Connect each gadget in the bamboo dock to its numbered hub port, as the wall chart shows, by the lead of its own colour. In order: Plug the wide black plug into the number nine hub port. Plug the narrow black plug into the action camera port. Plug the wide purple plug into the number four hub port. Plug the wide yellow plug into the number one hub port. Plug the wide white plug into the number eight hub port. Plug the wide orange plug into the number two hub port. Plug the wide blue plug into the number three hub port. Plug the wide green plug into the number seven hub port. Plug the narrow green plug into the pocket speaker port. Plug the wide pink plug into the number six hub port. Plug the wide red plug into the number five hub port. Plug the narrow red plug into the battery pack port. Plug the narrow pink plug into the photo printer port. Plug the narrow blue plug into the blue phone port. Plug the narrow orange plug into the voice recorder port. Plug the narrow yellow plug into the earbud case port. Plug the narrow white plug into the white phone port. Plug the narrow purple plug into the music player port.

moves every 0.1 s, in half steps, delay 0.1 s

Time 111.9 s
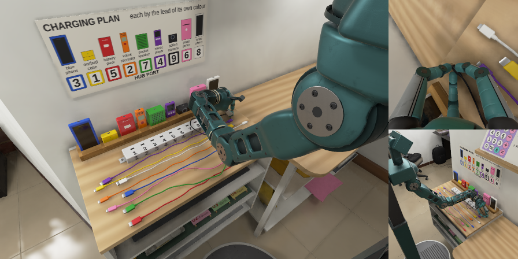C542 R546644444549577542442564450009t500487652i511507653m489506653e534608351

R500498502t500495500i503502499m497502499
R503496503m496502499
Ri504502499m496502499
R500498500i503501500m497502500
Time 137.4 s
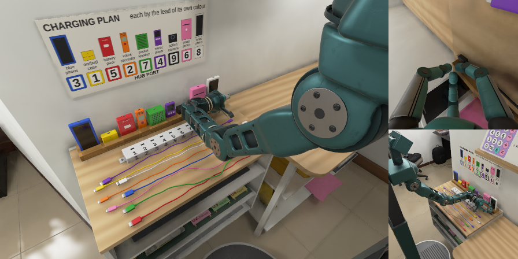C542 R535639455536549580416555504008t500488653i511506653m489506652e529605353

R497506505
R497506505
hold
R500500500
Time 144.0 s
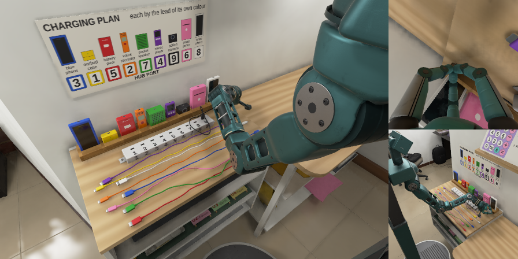C542 R540641455495574567412528462002t500491651i508504651m492504651e543612346

R495506505t500507497i491495495m509495494
R499508502t500510495i488493492m512493492
R499508502t500503499i495497498m505497498
R500506500t500500501i499500500m501500500
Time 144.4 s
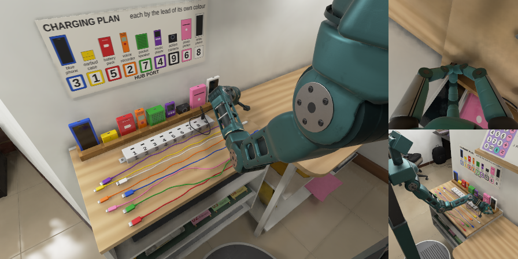C542 R539643456493574567412527461000t500493651i506504650m494504650e543612347

R500506500t500499500
R500506500t500498501i502501501m498501501
R500506500m498501502
hold
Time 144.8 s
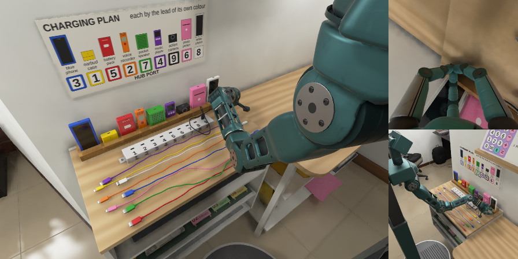C542 R539644456493574567412527461001t500491652i507504651m493504651e543612347

Rm498501502
hold
Rm497502502
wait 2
R498506499m496502502
R495506497
R492506494498500499500m496502502
R489506488
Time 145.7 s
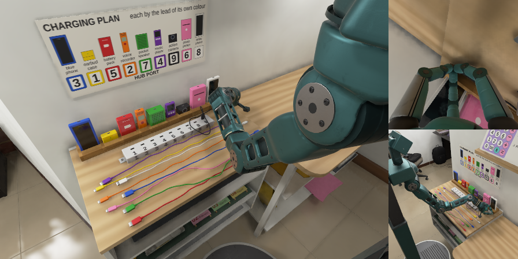C542 R539644456493574567412527461003t500490652i509505652m492505652e543612347

R487506483495500497500
R485506481495500495500
R484506479495500495500
R484504479495500497500m501500500
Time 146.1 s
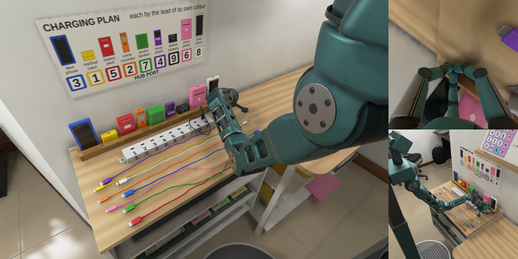C542 R536644452495576565412528461006t500490652i509505652m489507654e541613344

R485500481495500497500m502499499
R487500481495500497500i501500501m503498499
R487498483
R490498486498500499500
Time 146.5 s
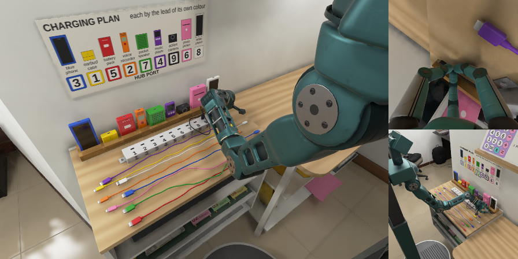C542 R533645449496578563413529460005t500489652i508505652m490506653e540614343

R494500491
R495500495498500499500
R497500497
hold
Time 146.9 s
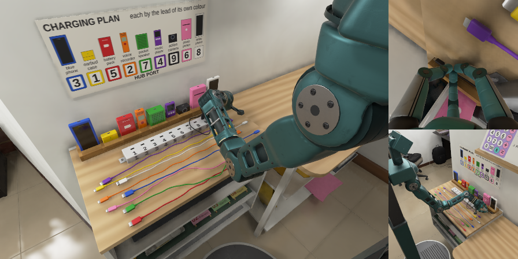C542 R531645446497579562413529460004t500489652i509505653m491505653e540614342

hold
hold
R502500508495500497500
R504498516492500494500
R508498523495500495500
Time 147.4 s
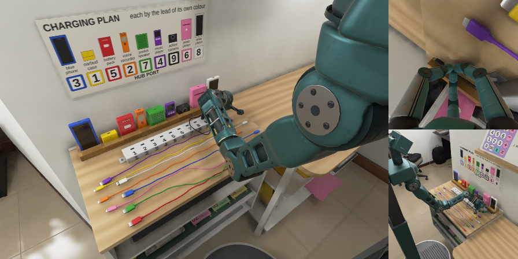C542 R532645447498580561414529459004t500489652i509505653m492505653e539614343

R513500526
R514500523
R515500517
R514500513
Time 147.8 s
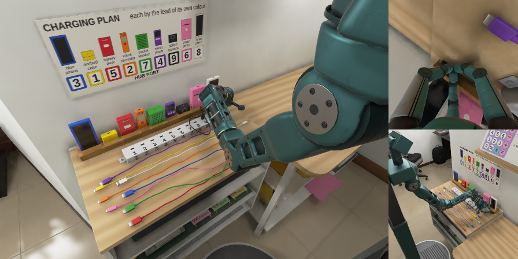C542 R534645452500581558414530458004t500489652i509505653m492505653e539611348

R511500512
R513500511
R515500511m498501500
R515502511
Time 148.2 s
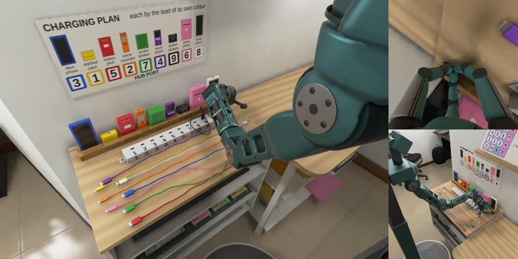C542 R537644454500581559414530458003t500489652i509505653m493504652e540610350

R515500511
R513500511
R511500510m498501501
R508502506
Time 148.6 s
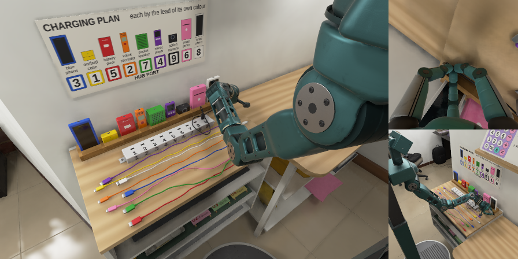C542 R540644456500581559414530458004t500489652i509505653m492505652e541609352

R505502505
hold
hold
Rm498501501
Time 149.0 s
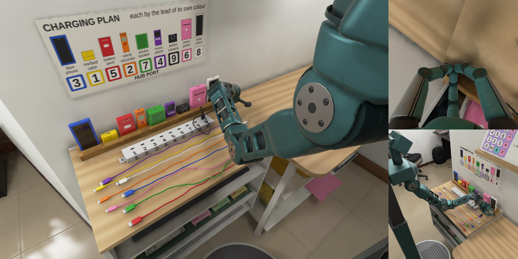C542 R541644457500581559414530458004t500489652i509505653m492505652e542609352

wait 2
R501496498t500498500i502501500m495503502
R500492492
R494488485499496496500m497502501
R485484481498492492500m500500499
R480486480498486484500m502499499
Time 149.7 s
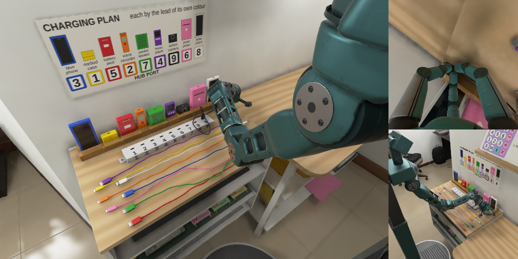C542 R541642455500581558416531456010t500488652i511506653m488507654e541610350

R479492483498478478500
R478494487500474475500
R478494487499474473500
R478496487499476473500
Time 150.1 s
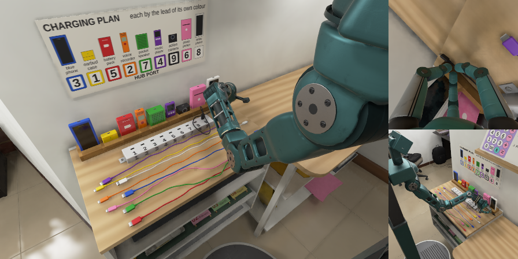C542 R536641452503582558428542445008t500488652i511506653m489506653e541612346

R476498488500476475500
R477500489500476475500
R479500489497474474500
R478502487498474476500
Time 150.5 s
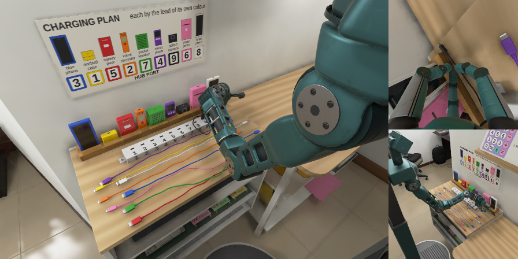C542 R532640449509581558449554433008t500488652i511506653m489506653e540614342

R477502489500476475500
R477502489500476475500
R479504491498478478500
R486504495499486488500
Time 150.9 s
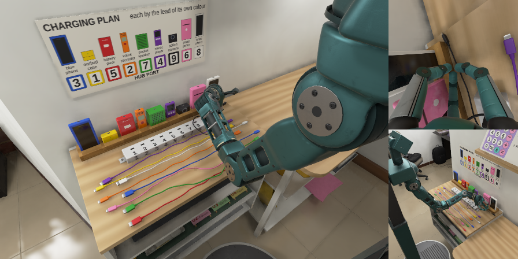C542 R527640447514579560473561425008t500488652i511506653m489506653e539616339

hold
R500500500500500500500
hold
hold
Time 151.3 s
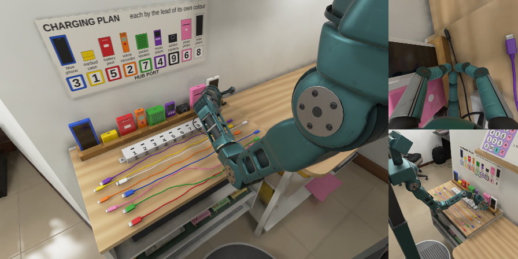C542 R525641446515579560481562424008t500488652i511506653m489506653e539616338

R497508503
R495516505
R497518505
R499514502
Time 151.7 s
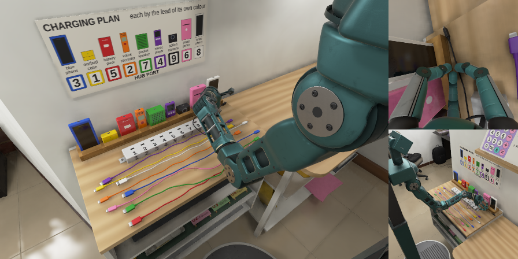C542 R525643447515579560481562424008t500488652i511506653m489506653e539616338

R500510500
R501506498
R507504494498504500500
R514502490496508501500
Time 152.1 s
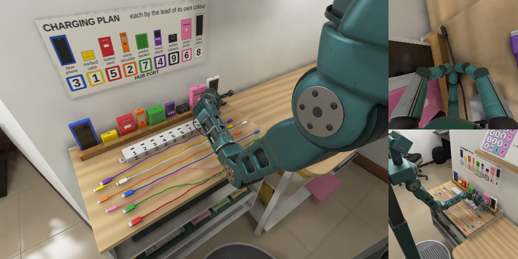C542 R525645447515579560481562424008t500488652i511506653m489506653e539616338

R520500489496518501500
R526498489496528501500
R529498491496534501500
R531500494496536501500
